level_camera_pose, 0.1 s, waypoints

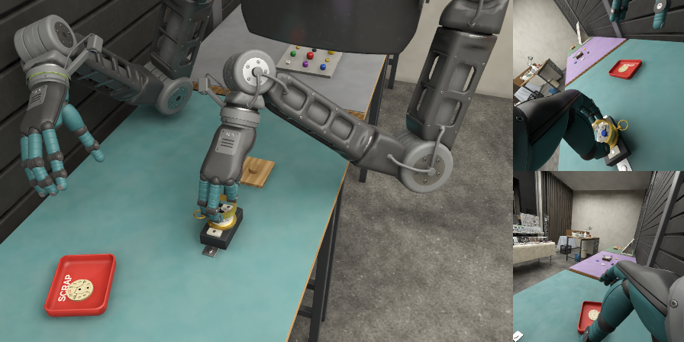R -272 494 614, 41 84 -35, -22 -28 -93, 96, tips 15 -12 123, 21 106 124, 4 106 125, -13 107 122. L -61 595 648, 1 100 0, 34 0 94, 43, tips 14 -18 124, 24 -76 125, 6 -76 125, -11 -44 55. Base. Camera 660, 0 63 78, 100 0 0
R432623403541584465478472407096t500500500i500500500m500500500r500500500 L485649412501600500534500594043t500500500i500500500m500500500r500500500 B500500500

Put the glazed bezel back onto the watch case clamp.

L485649411501600500533500594028t503469492i498517497m500514496
